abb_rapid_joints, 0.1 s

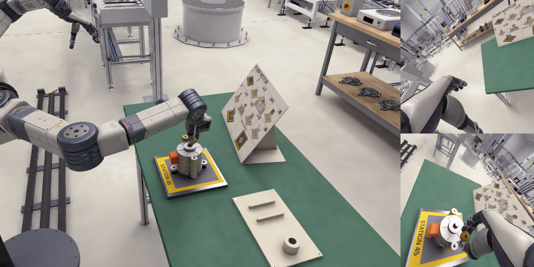R joints 114 81 -109 74 117 -67 -43, 532 -550 1053, 0 1 -100, 85 53 0, 18, tips 15 30 124, 25 62 125, 7 63 125, -10 42 56, -22 42 51. L joints 116 34 -79 110 83 -97 74, 495 86 1226, 0 0 -100, -100 0 0, 96, tips 15 12 123, 21 -106 124, 4 -106 125, -13 -107 122, -28 -104 102. Torso joints 693. Camera -127 -1220 1714, 60 58 -56, 71 -70 4
T_ROB_R: MoveAbsJ [113.8,81.0,-109.0,74.0,117.1,-67.2,-43.0], vmax, fine, tool0;
T_ROB_R: g_MoveTo 18.0;
T_ROB_R: Set_thumb [15.4,29.6,123.7];
T_ROB_R: Set_index [24.5,61.9,125.2];
T_ROB_R: Set_middle [6.6,63.2,125.0];
T_ROB_R: Set_ring [-10.4,42.4,56.0];
T_ROB_R: Set_little [-22.0,41.9,50.9];
T_ROB_L: MoveAbsJ [116.3,34.4,-79.2,109.8,83.2,-97.3,74.3], vmax, fine, tool0;
T_ROB_L: g_MoveTo 96.0;
T_ROB_L: Set_thumb [15.1,12.0,123.1];
T_ROB_L: Set_index [21.1,-105.7,124.2];
T_ROB_L: Set_middle [4.0,-106.2,125.3];
T_ROB_L: Set_ring [-12.5,-106.9,121.5];
T_ROB_L: Set_little [-28.1,-104.4,102.2];
Set_torso [693.4];

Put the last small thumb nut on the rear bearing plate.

T_ROB_R: MoveAbsJ [112.1,80.9,-111.5,71.8,120.5,-65.6,-49.6], vmax, fine, tool0;
T_ROB_R: g_MoveTo 3.0;
T_ROB_R: Set_thumb [17.3,42.7,119.8];
T_ROB_R: Set_index [23.0,54.5,122.7];
T_ROB_R: Set_middle [6.3,57.1,122.8];
T_ROB_R: Set_ring [-10.6,42.6,55.9];
T_ROB_R: Set_little [-21.5,41.5,51.2];
T_ROB_L: MoveAbsJ [116.1,34.6,-79.3,110.1,83.1,-97.2,74.3], vmax, fine, tool0;
Set_torso [695.0];
